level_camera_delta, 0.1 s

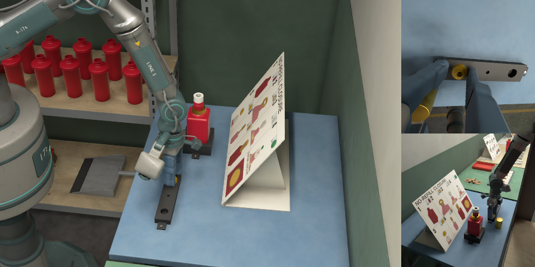R -87 1120 1132, -5 99 -13, -31 -14 -94, 38. Base. Camera 1955, 0 64 77, 100 0 0

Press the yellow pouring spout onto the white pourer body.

R500505501500500500494 B500500500
